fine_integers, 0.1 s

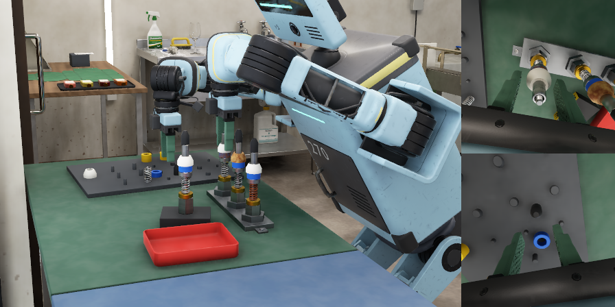R 440 -298 70, -1 0 -100, -1 100 0, 41. L 348 -98 142, 0 1 -100, 1 100 1, 46. Base. Camera 882 1385 531, -34 -91 -25, -94 35 1
44017,-29756,6970,219,-31359,-60,4134,34840,-9785,14202,-104,-31415,-110,4629,0,0,0

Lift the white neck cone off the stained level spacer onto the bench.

46553,-30117,6370,630,-31353,-58,4134,34840,-9785,13502,-106,-31414,-108,4629,-3,-11,0
